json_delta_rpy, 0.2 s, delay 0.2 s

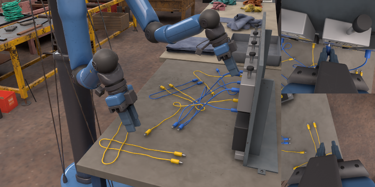R 407 -440 172, 37 -4 -93, -9 -100 1, 24. L 670 -55 235, 49 0 -87, 0 -100 0, 13. Base. Camera 732 -1136 681, -35 82 -46, 93 37 -4

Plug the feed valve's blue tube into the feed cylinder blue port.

{"left": {"position": {"x": 8.0, "y": 0.1, "z": 0.2}, "grip": 0.00}}
